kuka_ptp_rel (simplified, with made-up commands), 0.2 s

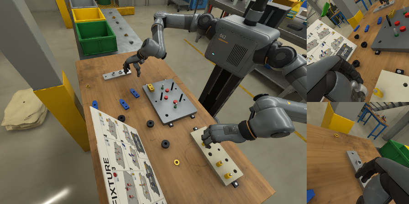R joints 47 76 -56 119 47 -99 116, 557 -336 75, 1 1 -100, 45 -89 0, 68, tips 17 4 124, 27 89 125, 6 89 125, -16 89 121. L joints 30 75 -23 115 88 -64 -10, 561 252 111, 1 0 -100, -66 75 -1, 13, tips 16 -33 123, 25 -64 125, 6 -62 125, -14 -58 121. Torso joints 602. Base. Camera 928 263 626, -45 -46 -76, -77 63 7

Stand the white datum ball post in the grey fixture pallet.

R: PTP_REL {A1 0.55, A2 -1.32, A3 0.67, A4 -4.47, A5 1.68, A6 -3.33, A7 3.19}
R: GRIP(67.8)
L: PTP_REL {A1 4.88, A2 -4.21, A3 -4.30, A4 2.15, A5 -5.50, A6 -1.43, A7 7.10}
L: GRIP(0.0)
